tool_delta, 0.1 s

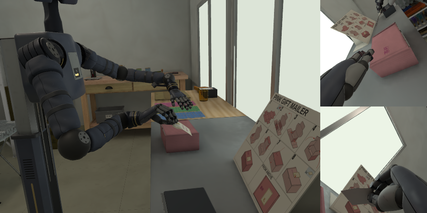R 40 287 960, 83 47 -30, 50 -87 2, 0, tips 15 43 123, 21 54 125, 4 53 125, -12 48 121, -28 51 109. L 77 345 1329, 7 98 -19, -34 21 92, 30, tips 56 -104 75, 27 -143 96, 4 -154 102, -18 -145 98, -40 -123 85. Base. Camera 442, -1 22 97, 100 6 0

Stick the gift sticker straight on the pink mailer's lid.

R552506492499500499500t501512495i499492497m501496498l500501500 L500500500500500500501t500500500i500500500m500500500r500500500 B500500500
